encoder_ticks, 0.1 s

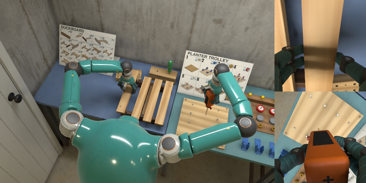R joints 100 90 -85 99 109 -92 -5, 423 -390 282, -2 1 -100, 83 56 -1, 35, tips 0 -23 143, 12 29 147, -12 29 147. L joints 90 46 -84 92 -89 77 154, 480 109 111, 3 0 -100, 2 100 0, 45, tips 0 31 145, 12 -31 146, -12 -31 146. Torso joints 489. Base. Camera -472 -227 1483, 56 16 -81, 27 -96 -1
3191,3071,1085,3174,3284,1006,1997,35,0,-23,143,12,29,147,-12,29,147,3072,2569,1089,3098,1031,2923,3800,45,0,31,145,12,-31,146,-12,-31,146,489,0,0,2048

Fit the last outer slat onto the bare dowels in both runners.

3191,3071,1085,3173,3284,1005,1996,20,0,13,123,12,-2,137,-12,-4,134,3066,2555,1091,3083,1038,2921,3796,30,0,-6,128,12,1,135,-12,0,135,489,0,0,2048
